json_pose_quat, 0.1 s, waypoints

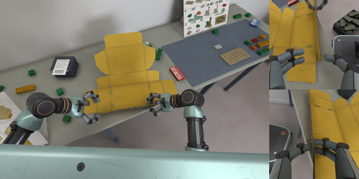R 401 -63 38, 19 66 -72, 92 14 37, 0, tips 0 -10 129, 12 4 130, -12 5 130. L 348 182 100, 29 -55 -79, -96 -11 -27, 46, tips 0 32 129, 12 -31 131, -12 -31 131. Base. Head 2 60. Camera 118 3 683, 50 2 -87, 3 -100 0
{"right": {"position": [0.401, -0.063, 0.038], "rotation": [0.132, -0.558, -0.743, -0.347], "gripper": 0.000, "thumb": [0.000, -0.010, 0.129], "index": [0.012, 0.004, 0.130], "middle": [-0.012, 0.005, 0.130]}, "left": {"position": [0.348, 0.182, 0.100], "rotation": [0.103, 0.678, -0.658, 0.311], "gripper": 0.046, "thumb": [0.000, 0.032, 0.129], "index": [0.012, -0.031, 0.131], "middle": [-0.012, -0.031, 0.131]}, "base": [0.000, 0.000, 0.000], "head": [0.034, 1.047]}

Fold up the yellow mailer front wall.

{"right": {"rotation": [0.133, -0.556, -0.744, -0.346], "thumb": [0.000, -0.011, 0.129], "index": [0.012, 0.005, 0.130], "middle": [-0.012, 0.006, 0.130]}, "left": {"position": [0.349, 0.182, 0.100], "rotation": [0.101, 0.681, -0.655, 0.311], "thumb": [0.000, 0.031, 0.130]}, "head": [0.025, 1.046]}
